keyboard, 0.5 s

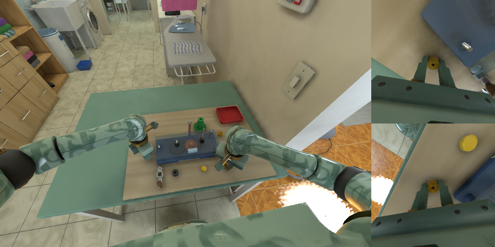R 173 577 234, 0 100 1, -83 0 55, 24. L -178 578 283, -1 100 -1, 66 -1 -75, 24. Base. Head -10 51. Camera 602, 0 78 63, 100 0 0

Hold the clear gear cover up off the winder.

R> r8 w1 e1 z14 L> r8 e1 z12
